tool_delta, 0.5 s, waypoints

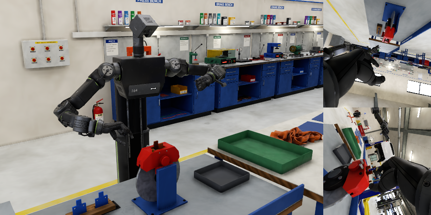R -154 453 1189, 68 68 -27, 70 -50 51, 18, tips 13 18 104, 13 61 105, 5 36 63, -8 34 56, -18 32 50. L 203 263 1434, -12 -23 -97, 79 -61 5, 18, tips 12 -18 104, 13 -61 105, 5 -37 62, -8 -34 55, -18 -32 50. Base. Camera 1526, 0 25 97, 100 2 0

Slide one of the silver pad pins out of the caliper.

R500500500500500500499t500500500i501499499m500500500r500500500l500500500 L519483558463511432499t500500500i500500499m500500500r500500500l500500500 B500500500
